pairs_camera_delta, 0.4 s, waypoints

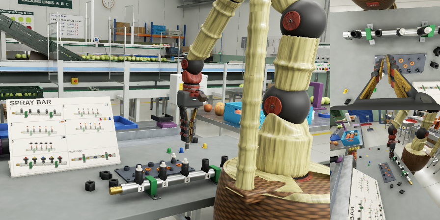R 88 103 1294, -5 98 19, -87 5 -49, 10. Base. Camera 1337, 4 -98 -18

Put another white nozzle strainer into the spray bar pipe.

position x=+56 y=-9 z=-59 rotation rx=-0.6 ry=+0.1 rz=-0.5 grip=-4 | base forward=+0 left=+0 turn_left=+0.0
